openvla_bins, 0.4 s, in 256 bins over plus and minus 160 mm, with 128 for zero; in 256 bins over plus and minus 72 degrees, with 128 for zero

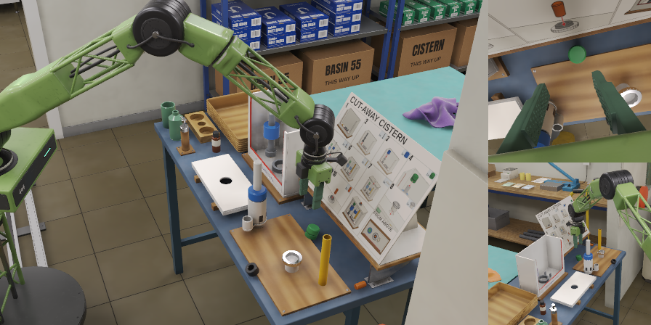R 184 105 1641, -2 83 56, 43 52 -74, 59. Base. Camera 1908, 0 -83 -56

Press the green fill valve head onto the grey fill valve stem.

139 162 140 127 131 130 146 128 128 128
